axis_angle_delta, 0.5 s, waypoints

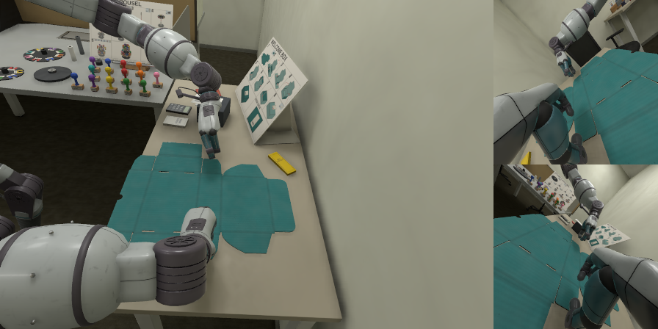R 842 -286 784, 18 21 -96, 5 97 22, 25, tips 24 27 134, 25 90 135, 8 54 93. L 835 48 790, 20 -20 -96, -12 97 -22, 26, tips 24 -26 133, 25 -91 135, 8 -54 93. Base. Camera 871 -649 1384, 9 74 -67, 99 -2 11

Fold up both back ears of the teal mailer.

right position: -0.2 -0.6 -4.0; rotation: 0.01 0.82 0.57 11.8; gripper: 2.6; thumb: 0.0 0.0 0.0; index: 0.0 0.0 0.0; middle: 0.0 0.0 0.0
left position: -0.3 -0.3 -4.0; rotation: -0.01 0.81 -0.59 11.9; gripper: 2.6; thumb: 0.0 0.1 0.1; index: 0.0 0.0 0.1; middle: 0.0 0.0 -0.1
base: 0.0 0.0 0.0
